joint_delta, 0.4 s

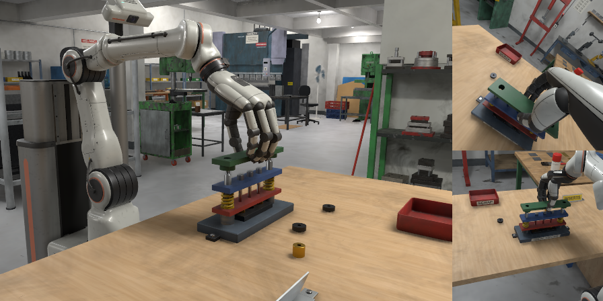R joints 5 -23 111 -10 64 -23, 504 13 1028, 2 7 -100, 100 -1 2, 41, tips 22 35 177, 29 98 178, 6 96 178, -18 94 173, -39 93 155. Torso joints 296. Base. Camera 905 -801 1202, -49 85 -19, 86 50 1

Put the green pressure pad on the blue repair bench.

R499501488494512499485t504551480i499470490m500486495r501494498l500500500 B500500500
